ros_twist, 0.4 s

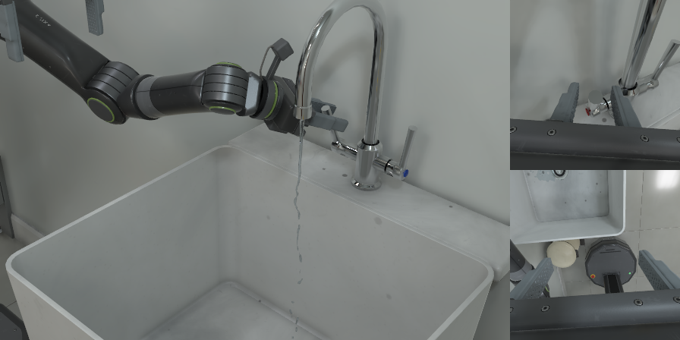R 593 108 1198, 0 0 -100, 0 -100 0, 110. L 732 531 970, 43 81 -40, 87 -50 -8, 40. Camera 1360 -376 1543, -56 64 -53, 74 67 1

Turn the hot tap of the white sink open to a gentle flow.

right_twist: {linear: {x: 0.000, y: 0.001, z: 0.000}, angular: {x: 0.00, y: 0.00, z: 0.00}}
right_gripper: {position: 0.110}
left_twist: {linear: {x: -0.054, y: -0.111, z: 0.059}, angular: {x: -0.41, y: -0.01, z: 0.00}}
left_gripper: {position: 0.070}
